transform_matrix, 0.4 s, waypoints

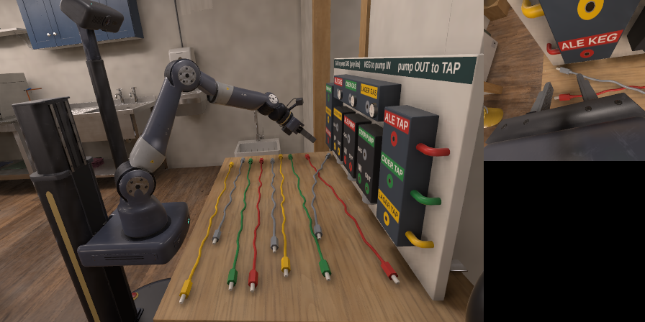R 659 308 98, 72 12 -68, 16 -99 0, 49. Base. Camera 491 -758 404, -10 94 -34, 99 7 -10
matrix: 0.673 0.155 0.723 0.659 0.103 -0.988 0.116 0.308 0.733 -0.003 -0.681 0.098; gripper: 0.049
base: 0.000 0.000 0.000

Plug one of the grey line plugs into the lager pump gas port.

matrix: 0.634 0.168 0.755 0.670 0.106 -0.986 0.130 0.311 0.766 -0.002 -0.643 0.080
base: 0.000 0.000 0.001
